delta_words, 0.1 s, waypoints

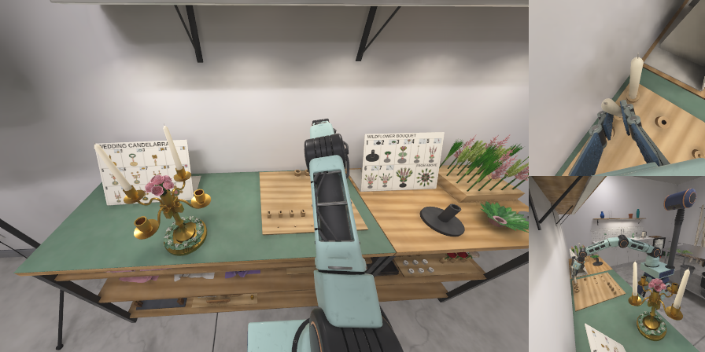R 320 562 812, 30 86 40, 80 1 -60, 18. Base. Camera 676, 0 64 77, 100 0 0

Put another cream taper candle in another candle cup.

R left 2 up 19 ccw 1 close 10 B500500500
